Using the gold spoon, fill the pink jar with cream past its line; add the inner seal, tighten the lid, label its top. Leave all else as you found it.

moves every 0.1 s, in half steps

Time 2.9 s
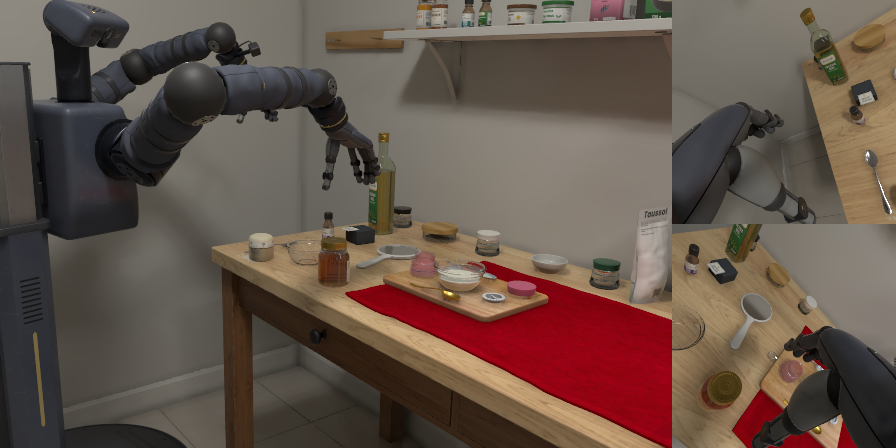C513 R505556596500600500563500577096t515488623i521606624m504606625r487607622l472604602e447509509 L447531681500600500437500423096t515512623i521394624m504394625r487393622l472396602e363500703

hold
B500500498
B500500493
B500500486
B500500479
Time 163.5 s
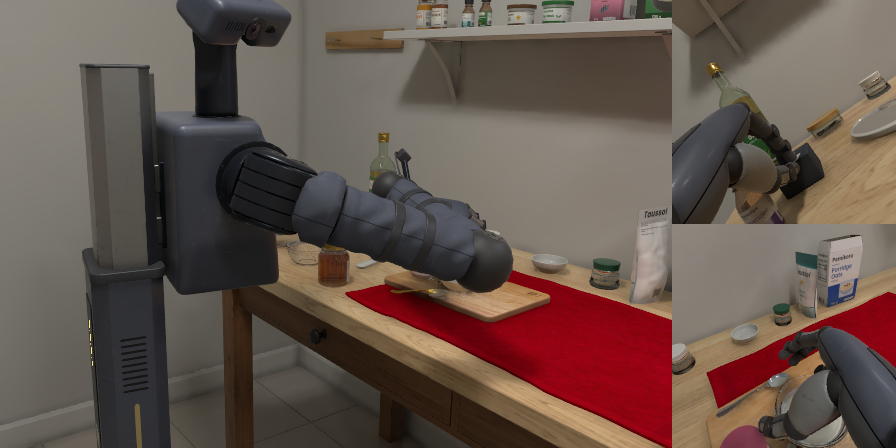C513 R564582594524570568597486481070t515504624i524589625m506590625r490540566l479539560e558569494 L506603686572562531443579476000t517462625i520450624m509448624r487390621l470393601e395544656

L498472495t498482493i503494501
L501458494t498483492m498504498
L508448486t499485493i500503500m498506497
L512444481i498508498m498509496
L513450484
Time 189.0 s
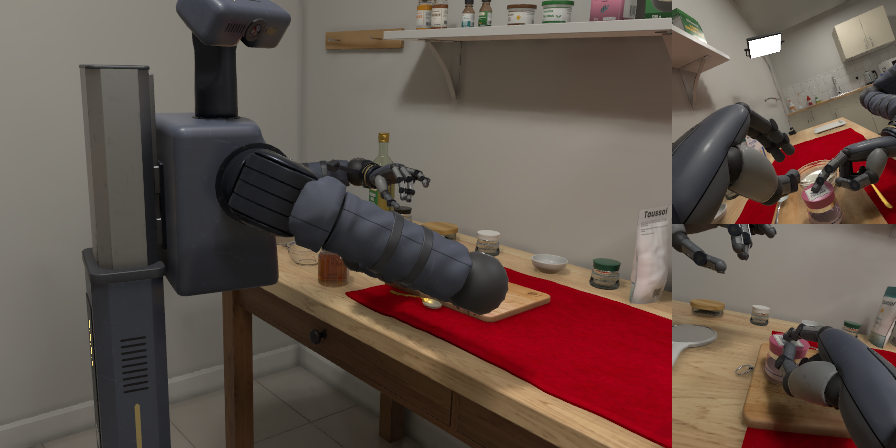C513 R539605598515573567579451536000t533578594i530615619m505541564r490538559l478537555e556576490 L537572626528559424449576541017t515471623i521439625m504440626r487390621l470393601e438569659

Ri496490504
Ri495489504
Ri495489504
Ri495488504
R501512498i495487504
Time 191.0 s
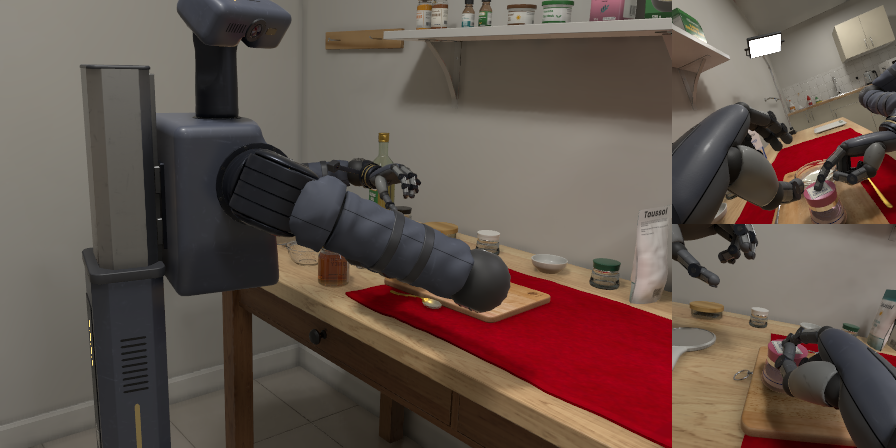C513 R539602598515574565579452537000t533578594i526603624m505541564r490538559l478537555e556574490 L537572627528559424449576540045t515483625i524422626m506423626r489459584l478458587e438569659

R503470467481498494500i498492502e517456490 Ll501504476
R507480449473498491500i501500500e518454479 Ll501500494
R507490438468498489500i504510498e517452475 Lr500500498l500500498
R506492435467498486500i504511498e514454478 Lr500500498l500500498
R507492438467496486500i503511497e512454477 Lr500500498l500500498
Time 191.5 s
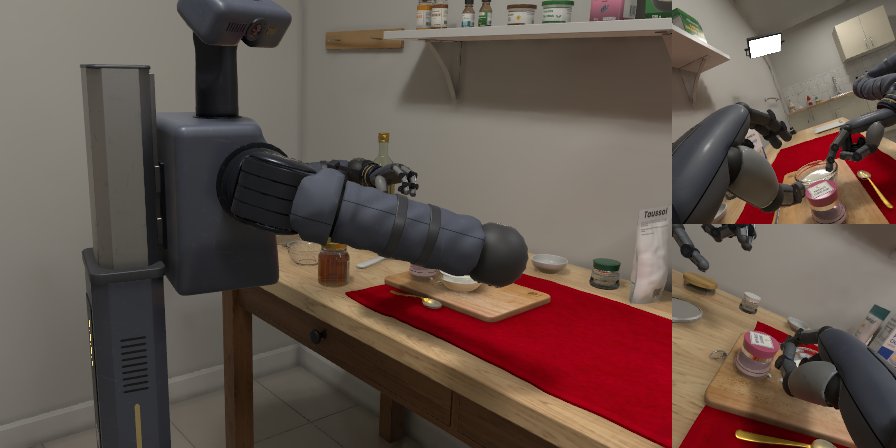C513 R541597584522586546574455549000t533578594i527603624m505541564r490538559l478537555e561562484 L537572627528559424449576541049t515485625i524421625m506421626r490460569l479461561e438569659

R507494438466496488500i502506498e509456478 Lr500500498l500500498
R506496446470498489500e507464483
R505496458478498491500i500502499e503476488
R504498476487500495500e502484494 Lr500499499
R502500490494500498500
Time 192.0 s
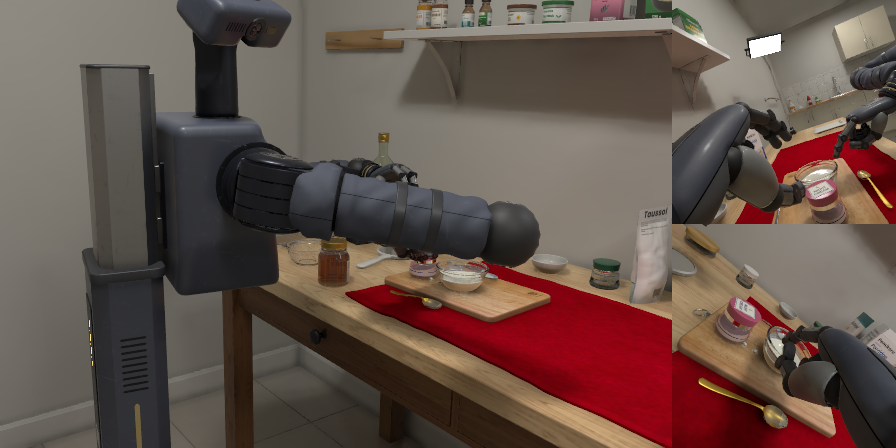C513 R543596570529592526569461561000t533578594i529610621m505541564r490538559l478537555e563554480 L537572626528559424449576541049t515485625i524421625m506421626r490460567l478461560e438569659

hold
hold
hold
Rt500497504i499500500
Rt498480519i495499502m500500502
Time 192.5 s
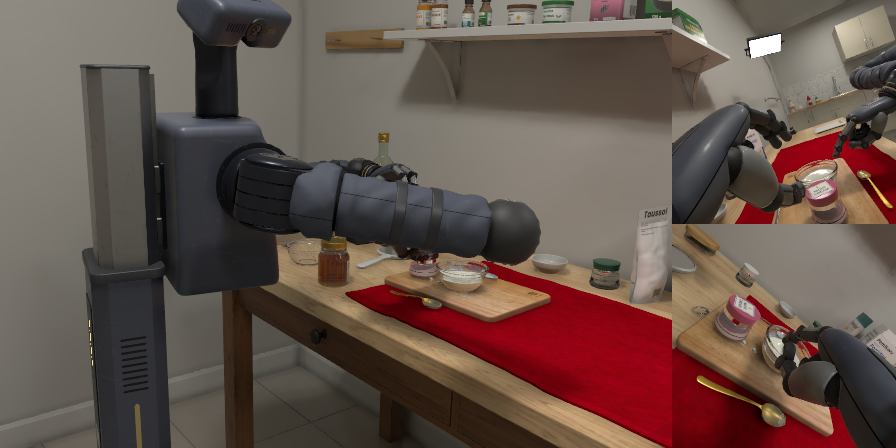C513 R543596570529592525569461561000t533578595i528610621m505541564r490538559l478537555e563554480 L537572627528559424449576541049t515485625i524421625m506421626r490460566l478461560e438569659

Rt492446532i491497502m501501505r500500501l500500501
Rt488421525i491495502m501502509r500502505l501500501
Rt487437512i492495501r500501505l501501504
Rt488457498m500502505r500501504
Rt493480496i497503499r500501503
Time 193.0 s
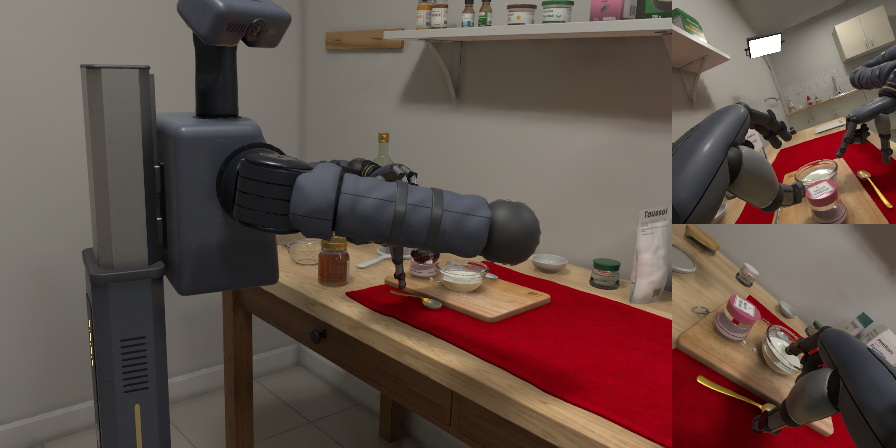C513 R543596570529592525569461561059t519498626i516601625m506543573r490539564l479538558e563554480 L537572627528559424449576541049t515485625i524421625m506421626r490460566l478461560e438569659

Rr500501501
Rr500501501l500501501
hold
hold
hold
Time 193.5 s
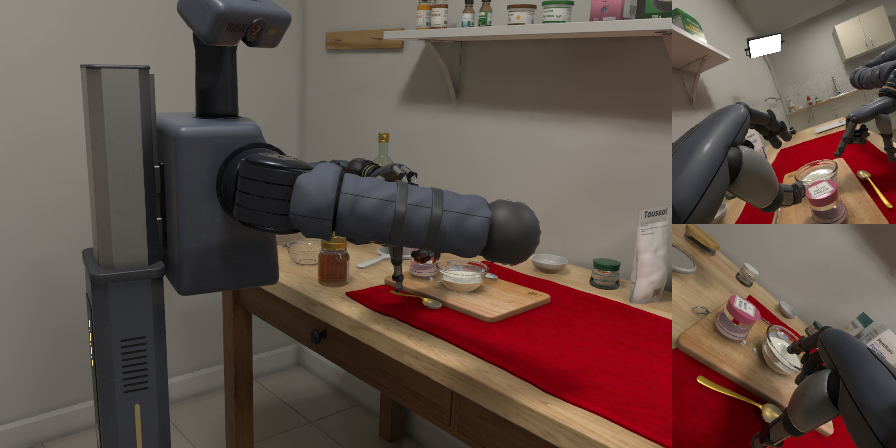C513 R543596570529592525569461561071t515488623i515604624m506543574r490540566l478539560e563554480 L537572627528559424449576541049t515485625i524421625m506421626r490460566l478461560e438569659

hold
hold
hold
hold
hold
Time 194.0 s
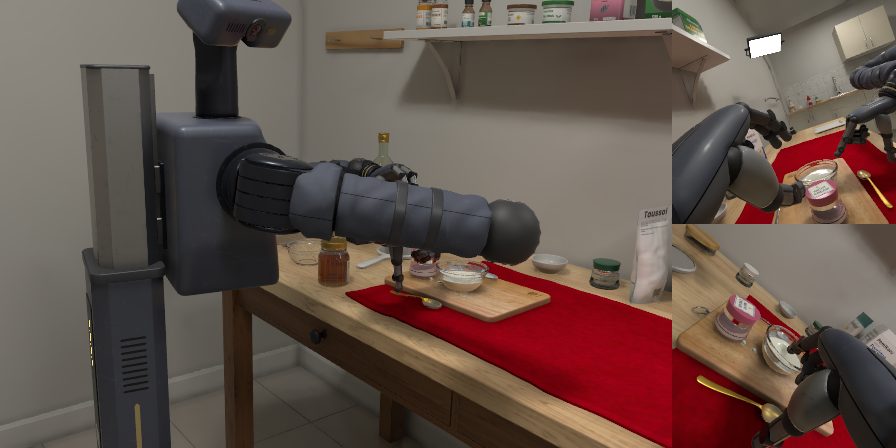C513 R543596570529592525569461561071t515488623i515604624m506543574r490540566l478539560e563554480 L537572627528559424449576541049t515485625i524421625m506421626r490460566l478461560e438569659

hold
hold
hold
hold
hold
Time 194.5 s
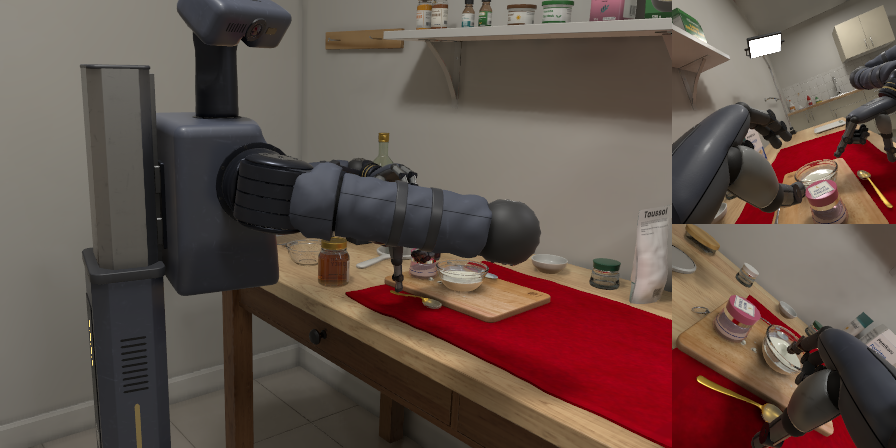C513 R543596570529592525569461561071t515488623i515604624m506543574r490540566l478539560e563554480 L537572627528559424449576541049t515485625i524421625m506421626r490460566l478461560e438569659

hold
hold
hold
hold
hold
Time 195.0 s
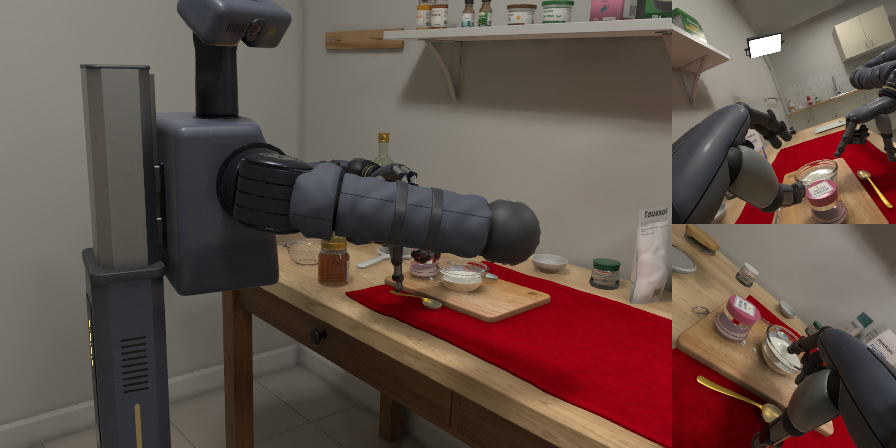C513 R543596570529592525569461561071t515488623i515604624m506543574r490540566l478539560e563554480 L537572627528559424449576541049t515485625i524421625m506421626r490460566l478461560e438569659

hold
hold
hold
hold
hold
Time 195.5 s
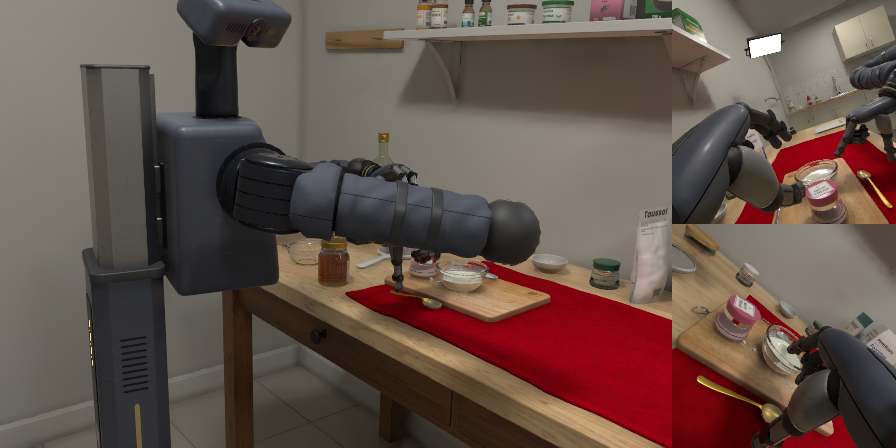C513 R543596570529592525569461561071t515488623i515604624m506543574r490540566l478539560e563554480 L537572627528559424449576541049t515485625i524421625m506421626r490460566l478461560e438569659

hold
hold
hold
hold
hold
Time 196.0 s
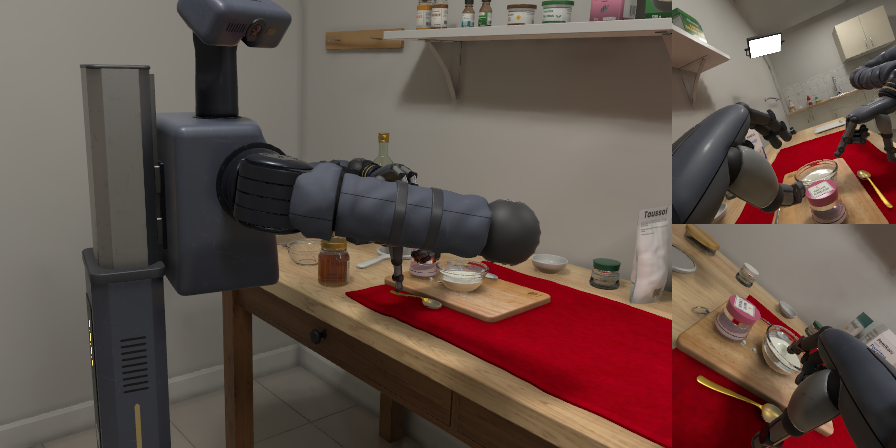C513 R543596570529592525569461561071t515488623i515604624m506543574r490540566l478539560e563554480 L537572627528559424449576541049t515485625i524421625m506421626r490460566l478461560e438569659

hold
hold
hold
hold
hold
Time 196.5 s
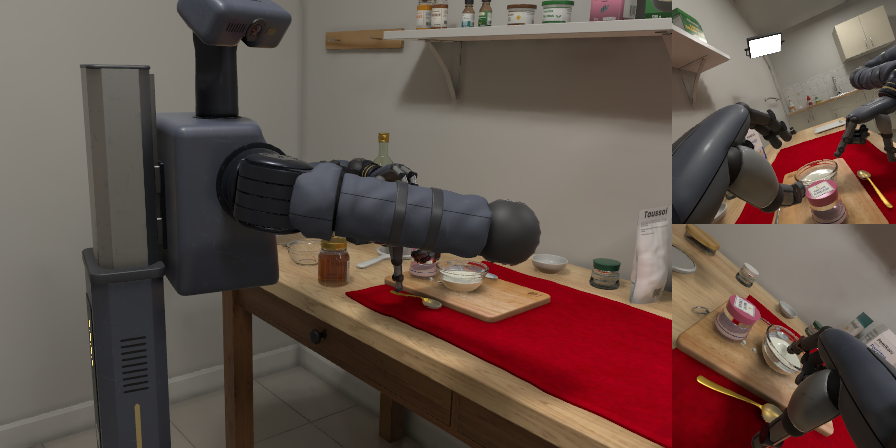C513 R543596570529592525569461561071t515488623i515604624m506543574r490540566l478539560e563554480 L537572627528559424449576541049t515485625i524421625m506421626r490460566l478461560e438569659

hold
hold
hold
hold
hold
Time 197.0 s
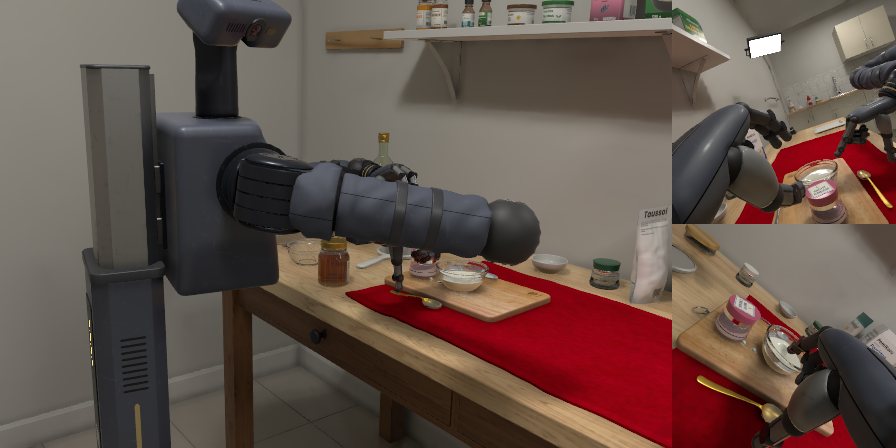C513 R543596570529592525569461561071t515488623i515604624m506543574r490540566l478539560e563554480 L537572627528559424449576541049t515485625i524421625m506421626r490460566l478461560e438569659

hold
hold
hold
hold
hold
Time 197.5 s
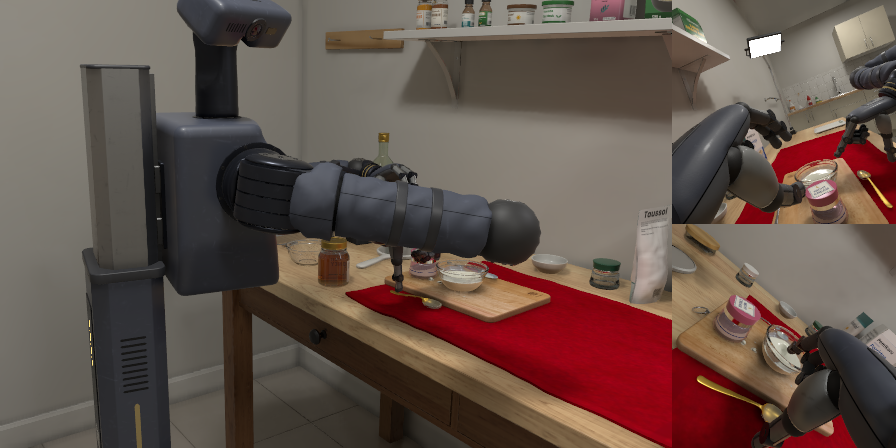C513 R543596570529592525569461561071t515488623i515604624m506543574r490540566l478539560e563554480 L537572627528559424449576541049t515485625i524421625m506421626r490460566l478461560e438569659

hold
hold
hold
hold
hold
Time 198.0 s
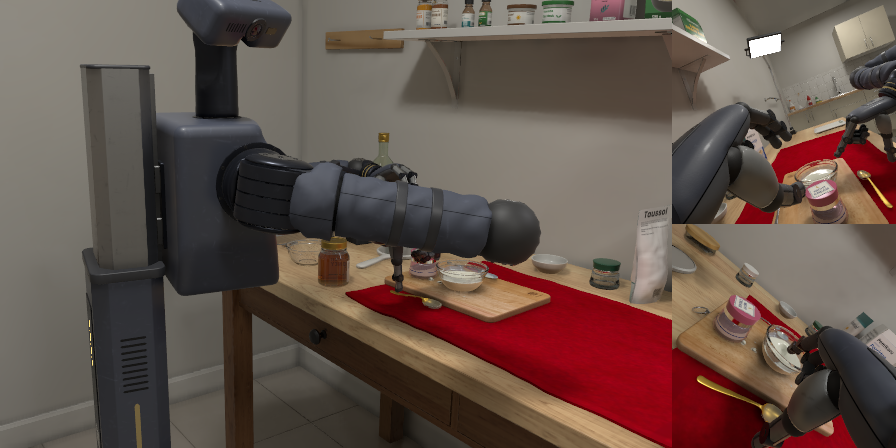C513 R543596570529592525569461561071t515488623i515604624m506543574r490540566l478539560e563554480 L537572627528559424449576541049t515485625i524421625m506421626r490460566l478461560e438569659

hold
hold
hold
hold
hold
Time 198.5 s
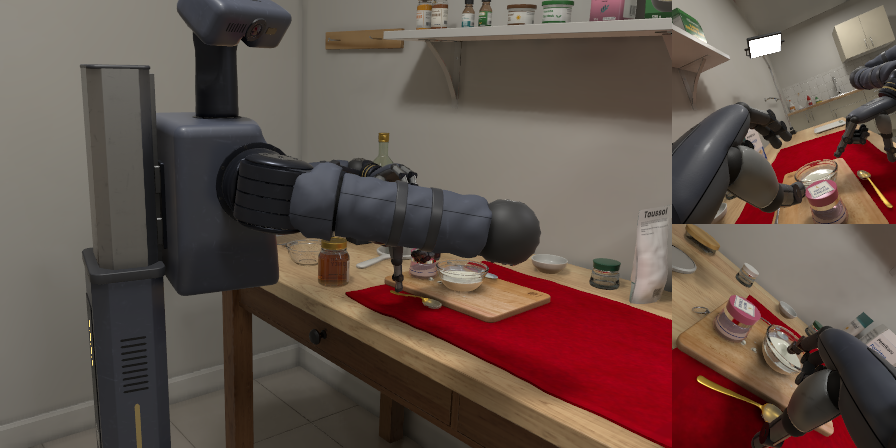C513 R543596570529592525569461561071t515488623i515604624m506543574r490540566l478539560e563554480 L537572627528559424449576541049t515485625i524421625m506421626r490460566l478461560e438569659

hold
hold
hold
hold
hold
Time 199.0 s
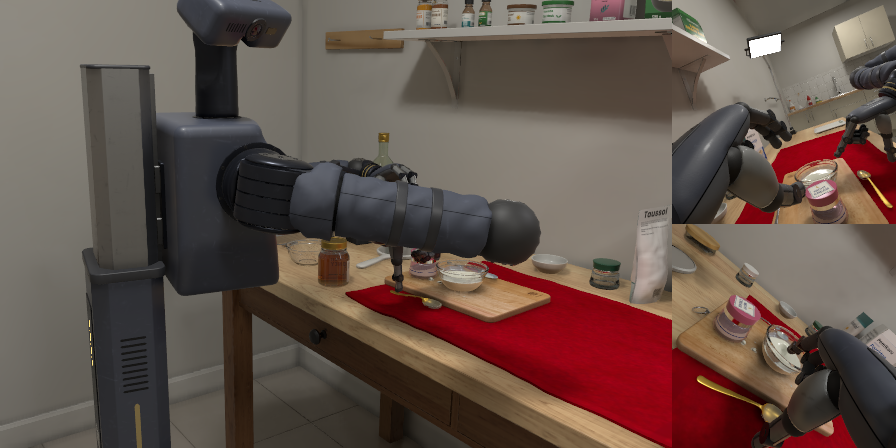C513 R543596570529592525569461561071t515488623i515604624m506543574r490540566l478539560e563554480 L537572627528559424449576541049t515485625i524421625m506421626r490460566l478461560e438569659

hold
hold
hold
hold
hold
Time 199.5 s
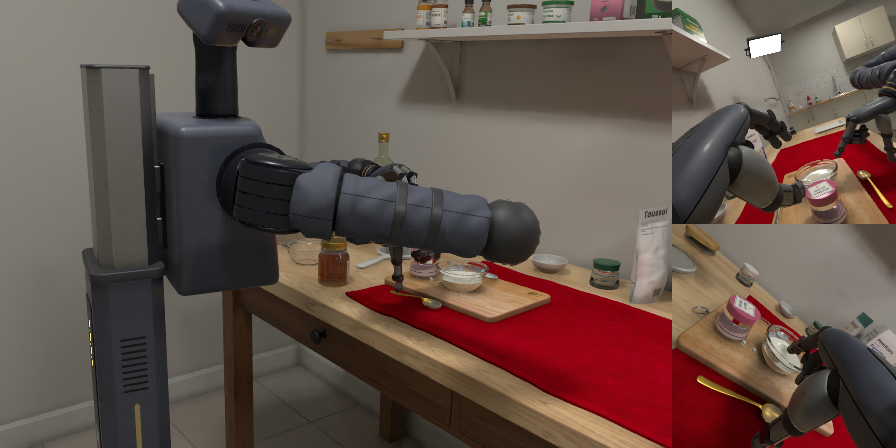C513 R543596570529592525569461561071t515488623i515604624m506543574r490540566l478539560e563554480 L537572627528559424449576541049t515485625i524421625m506421626r490460566l478461560e438569659

hold
hold
hold
hold
hold
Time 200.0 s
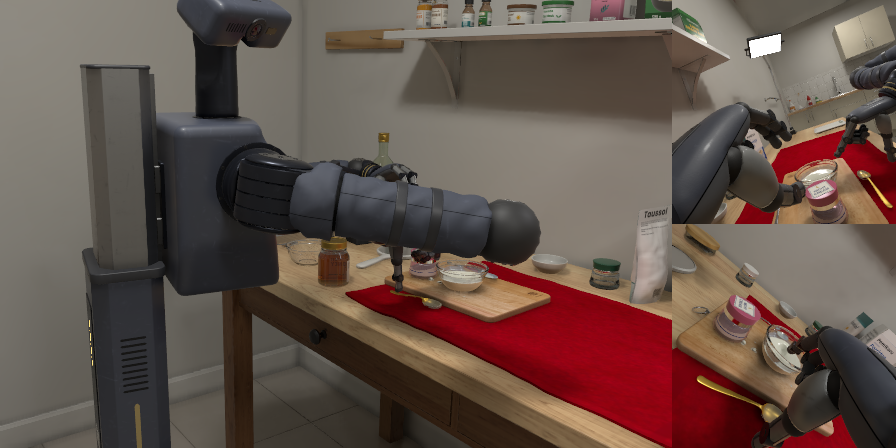C513 R543596570529592525569461561071t515488623i515604624m506543574r490540566l478539560e563554480 L537572627528559424449576541049t515485625i524421625m506421626r490460566l478461560e438569659

hold
hold
hold
hold
hold
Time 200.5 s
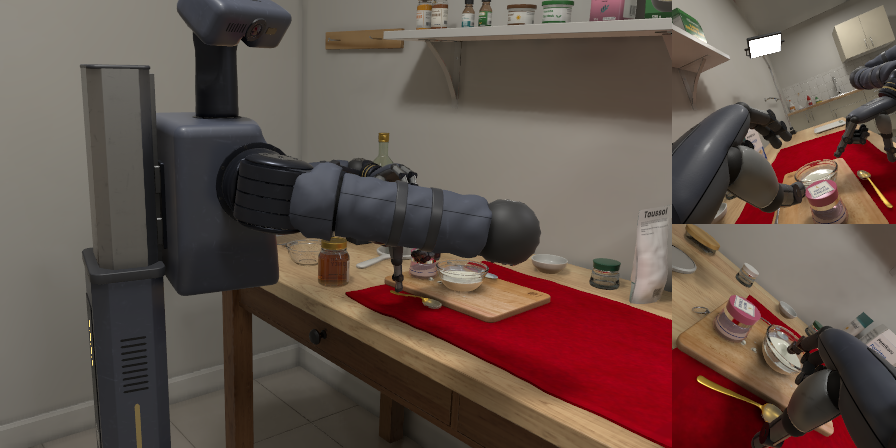C513 R543596570529592525569461561071t515488623i515604624m506543574r490540566l478539560e563554480 L537572627528559424449576541049t515485625i524421625m506421626r490460566l478461560e438569659

hold
hold
hold
hold
hold
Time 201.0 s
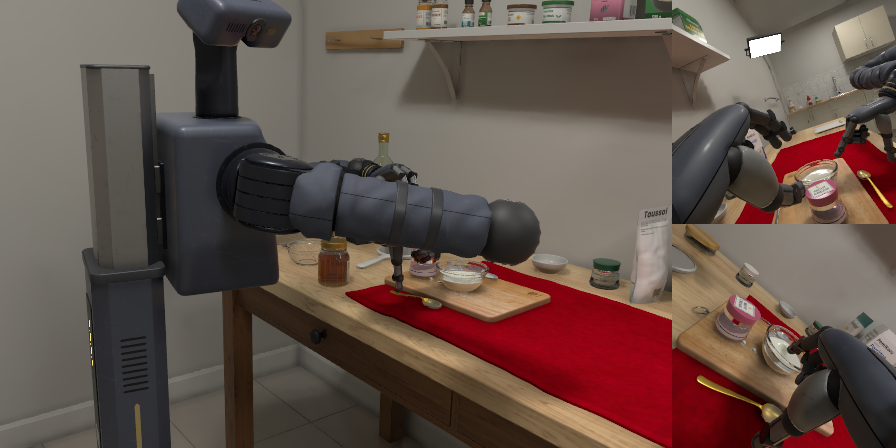C513 R543596570529592525569461561071t515488623i515604624m506543574r490540566l478539560e563554480 L537572627528559424449576541049t515485625i524421625m506421626r490460566l478461560e438569659

hold
hold
hold
hold
hold
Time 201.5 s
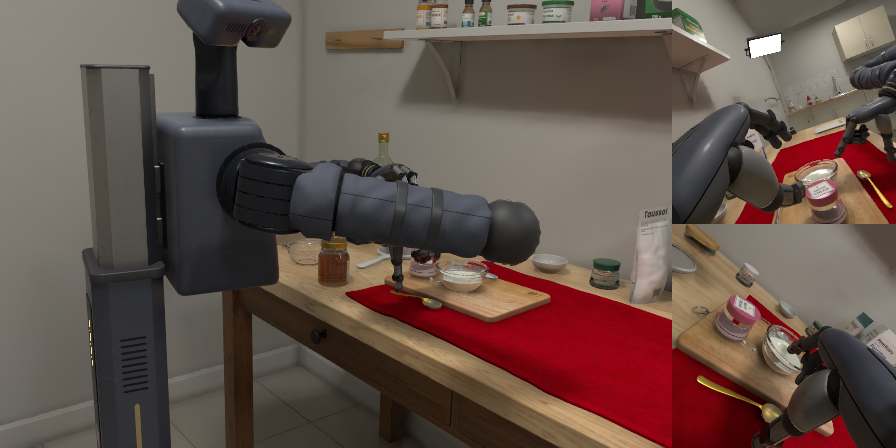C513 R543596570529592525569461561071t515488623i515604624m506543574r490540566l478539560e563554480 L537572627528559424449576541049t515485625i524421625m506421626r490460566l478461560e438569659

R500500500501500498500t500512501i500493501
R500502500503498497500t500516501i500488501
R498504499t500515501i500488501
R500504500t500512500i500493499
R500504500t500514500i500492499
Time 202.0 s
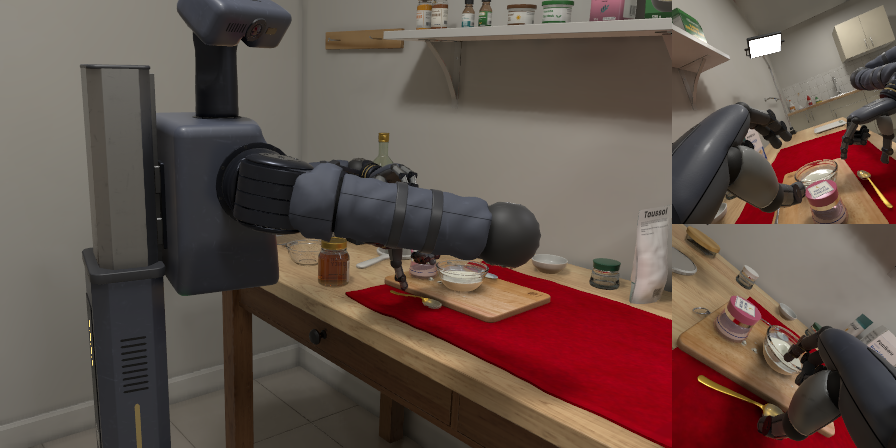C513 R543597570530591527568459561049t515503624i515591626m506543574r490540566l478539560e563554479 L537572627528559424449576541049t515485625i524421625m506421626r490460566l478461560e438569659

R500504500t500513500i500490500
R500504500t500512500i500488500
R500504500t500509500i500488500
R500506500t500508500i500488500
R500506500t500508500i500488500
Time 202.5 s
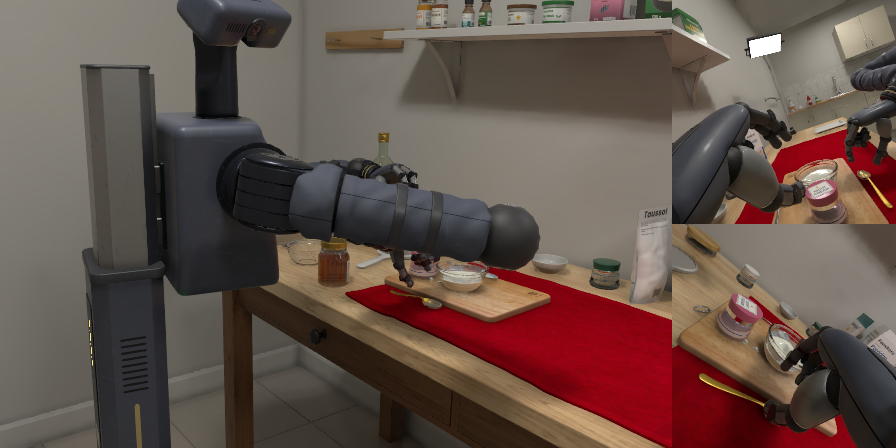C513 R543598570530591527568459561022t515522624i515574626m506543574r490540566l478539560e563555479 L537572627528559424449576541049t515485625i524421625m506421626r490460566l478461560e438569659

R500506500t500509500i500487500
R500506500t500502499i500496499
R500506500t501515496i502484495m500500498r500501499l501500498
R500506500t500503500i500497500m500500501r500500501l501500500
R500506500m500500501
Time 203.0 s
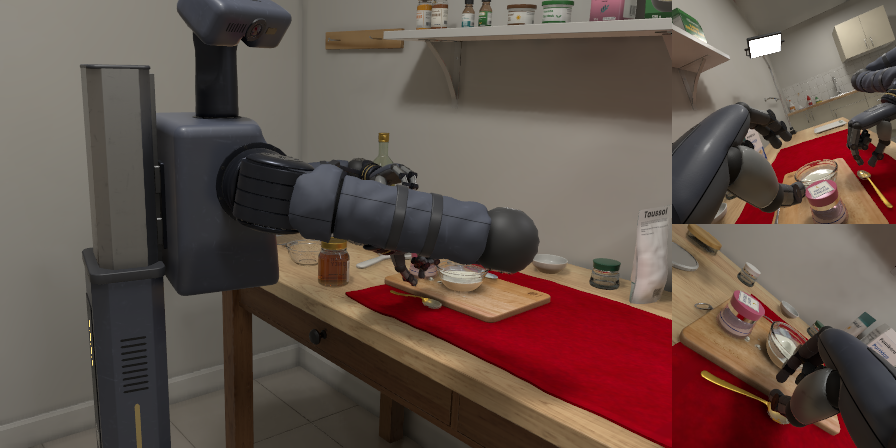C513 R543600570530591527568459561002t516534623i516558623m506543573r490540565l479539559e562557479 L537572627528559424449576541049t515485625i524421625m506421626r490460566l478461560e438569659

R500506500i499505502l500500501
R500506500t501512496i502488495m500500498r500500498l500500499
R500506500t500501500i500501500m500501500r499500500l499500500
R500506500i499503501l500500501
R500506500t499494502m500500501r500500501l500500501
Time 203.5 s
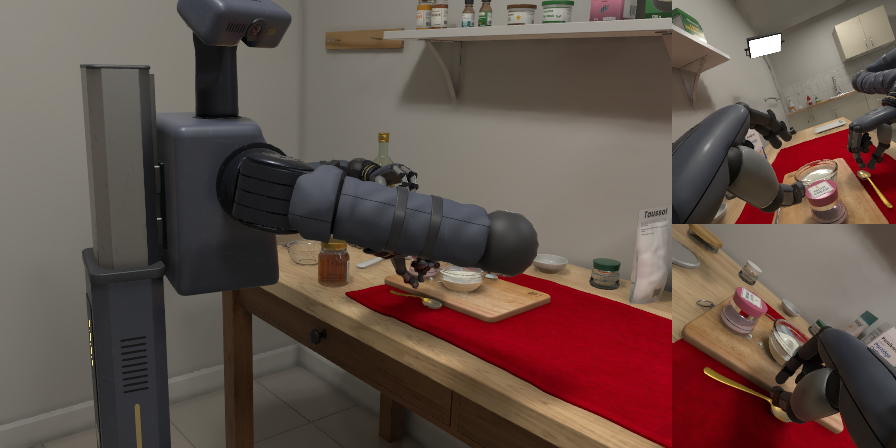C513 R543602570530591527568459561000t516538623i516556624m506544574r490540566l478539559e562558479 L537572627528559424449576541049t515485625i524421625m506421626r490460566l478461560e438569659

R500508500
R500508500
R500508500
R500506500
R500506500
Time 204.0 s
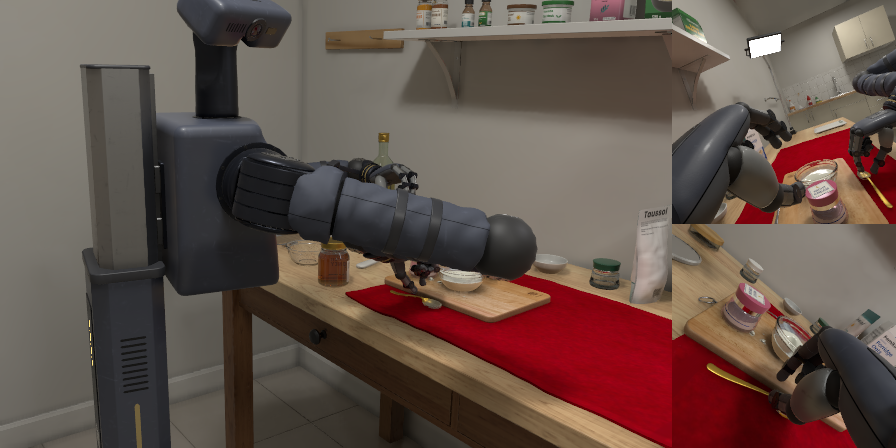C513 R543604570530591527568459561004t515533624i515560625m506544574r490540566l479539560e562559479 L537572627528559424449576541049t515485625i524421625m506421626r490460566l478461560e438569659

R500506500
R500504500
hold
hold
R500506500499500502500
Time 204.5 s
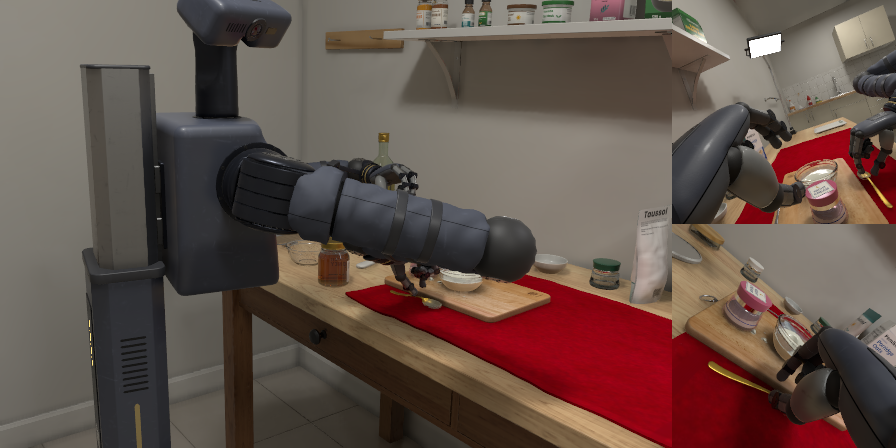C513 R543605571530591527568459561004t515533624i515560625m506544574r490540566l479539560e562560479 L537572627528559424449576541049t515485625i524421625m506421626r490460566l478461560e438569659

R502512501496500505500
R502514501496500505500e501496503
R502512501496500505500
R502512501496500505500
R502512501496500505500
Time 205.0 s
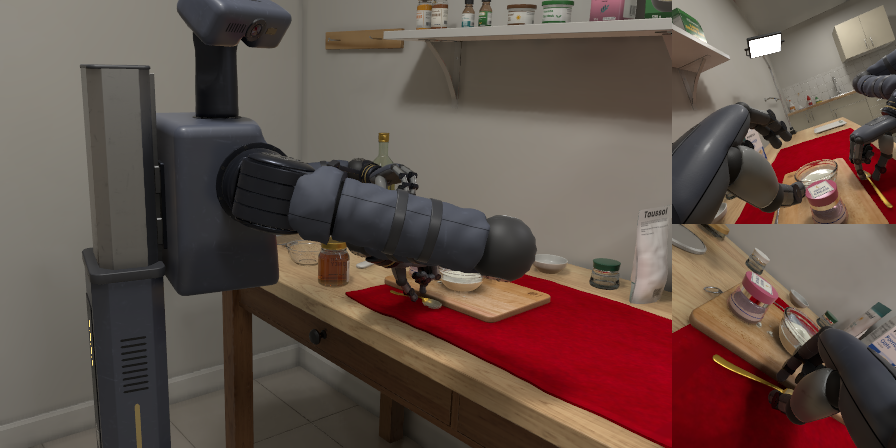C513 R543608571526593524570464562004t515533624i515561625m506544574r490540566l479539560e562560479 L537572627528559424449576540049t515485625i524421625m506421626r490460566l478461560e438569659

R500508500
hold
hold
Rt500505500i501495500
hold
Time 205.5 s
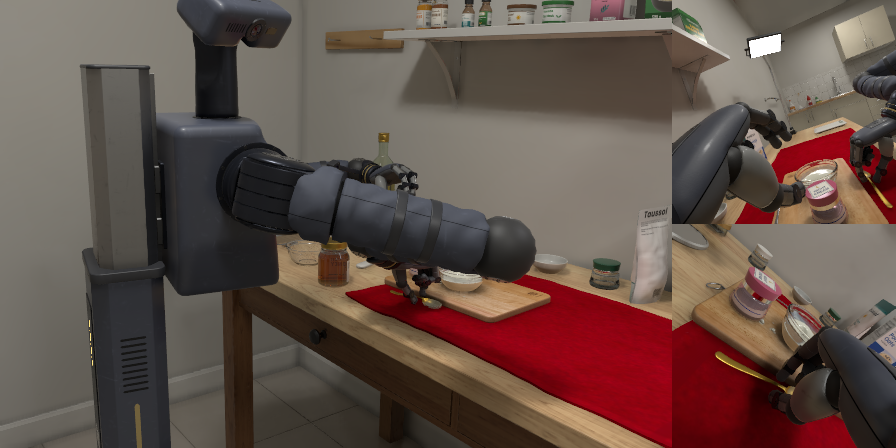C513 R543609571525594523570466563004t515533624i515560625m506544574r490540566l479539560e562560479 L537572627528559424449576541049t515485625i524421625m506421626r490460566l478461560e438569659

Rt500505500i501495500
Rt500504500i500495500
Rt500504500i500495500
Rt500505500i500500499
Rt500504499i501495498r500500499l500500499
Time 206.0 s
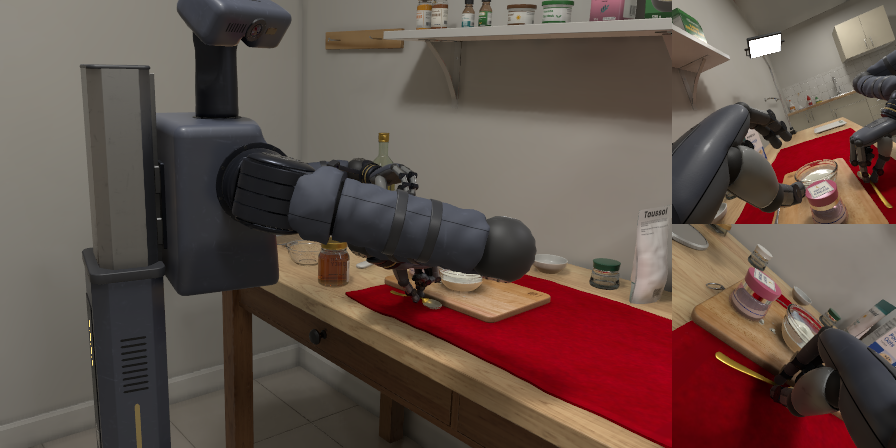C513 R543609571525594523570466563000t515539625i516555626m506543574r490540566l479539560e562560479 L537572627528559424449576541049t515485625i524421625m506421626r490460566l478461560e438569659

Rt501506497i502492496m500500497r500500498l500500498
Rr500500497l501500497
Rt500506498i501491498m500500497r500500497
Rt500505499m500500497r500500497l501500497
Rm500500497r500501498
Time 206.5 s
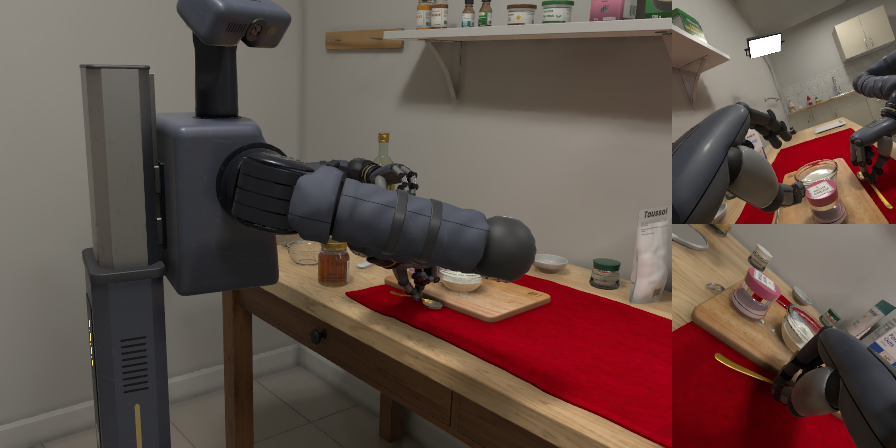C513 R543609571525594523570466563000t515541624i517551625m506543570r490540563l479539557e562560479 L537572627528559424449576541049t515485625i524421625m506421626r490460566l478461560e438569659

Rt501507498r500501498l500501498
Rt501509497i501491497m500500498
Rt502510496i502490496m500501498r499501498l500501498
Rt501508497i501492497m500500499l500500499
Rt501502499i500499499m500500502r500500502l500500502
